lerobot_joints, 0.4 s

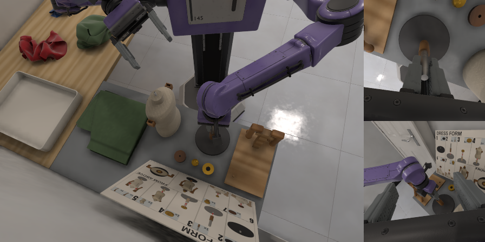R joints 151 92 69 144 81 57 30, 416 -170 1183, 73 58 -36, 49 -81 -32, 94. L joints 106 11 71 82 81 92 32, 511 -15 897, 0 0 -100, -12 -99 0, 15. Torso joints 685. Base. Camera 757 -38 1559, -38 -12 -92, -3 99 -12
{"right_j1.pos": 150.8, "right_j2.pos": 91.8, "right_j3.pos": 68.6, "right_j4.pos": 143.8, "right_j5.pos": 81.4, "right_j6.pos": 57.0, "right_j7.pos": 30.2, "right_grip.pos": 100, "left_j1.pos": 106.0, "left_j2.pos": 11.0, "left_j3.pos": 70.9, "left_j4.pos": 81.7, "left_j5.pos": 81.1, "left_j6.pos": 91.9, "left_j7.pos": 31.6, "left_grip.pos": 16, "t1.pos": 684.6, "forward.pos": 0.0, "left.pos": 0.0, "turn_left.pos": 0.0}

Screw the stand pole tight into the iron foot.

{"right_j1.pos": 150.9, "right_j2.pos": 91.7, "right_j3.pos": 68.7, "right_j4.pos": 143.9, "right_j5.pos": 81.4, "right_j6.pos": 57.0, "right_j7.pos": 30.4, "right_grip.pos": 100, "left_j1.pos": 107.4, "left_j2.pos": 10.9, "left_j3.pos": 69.4, "left_j4.pos": 82.2, "left_j5.pos": 83.2, "left_j6.pos": 90.7, "left_j7.pos": -29.0, "left_grip.pos": 0, "t1.pos": 684.7, "forward.pos": 0.0, "left.pos": 0.0, "turn_left.pos": 0.0}
